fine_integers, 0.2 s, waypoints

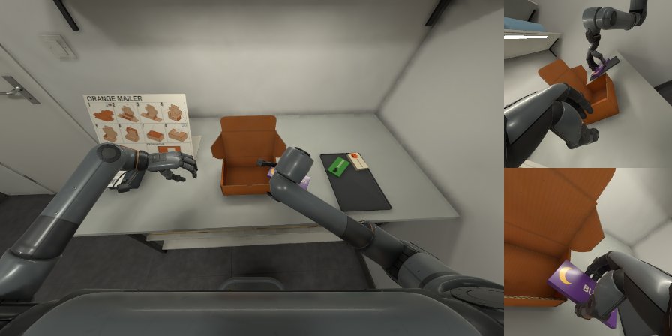R 488 -132 935, 0 -1 -100, 92 -40 1, 52, tips 16 13 124, 27 81 125, 6 81 124, -16 81 121. L 477 232 947, 12 -32 -94, -32 88 -34, 29, tips 17 -24 123, 26 -70 124, 6 -70 125, -15 -70 121. Base. Head 0 52. Camera 125 0 1444, 62 0 -79, 0 -100 0
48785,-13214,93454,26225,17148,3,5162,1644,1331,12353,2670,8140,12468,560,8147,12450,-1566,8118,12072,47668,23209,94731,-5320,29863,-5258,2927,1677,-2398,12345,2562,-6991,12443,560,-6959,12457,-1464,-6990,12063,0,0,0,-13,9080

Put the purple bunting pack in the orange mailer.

48932,-8016,93478,25822,17873,30,3726,1807,3760,11943,2582,6769,12322,560,7364,12329,-1560,7818,12067,47655,23200,94739,-5368,29841,-5224,2916,1684,-2377,12348,2547,-7040,12441,560,-6968,12454,-1456,-6999,12060,17,-1,-1,-103,8941
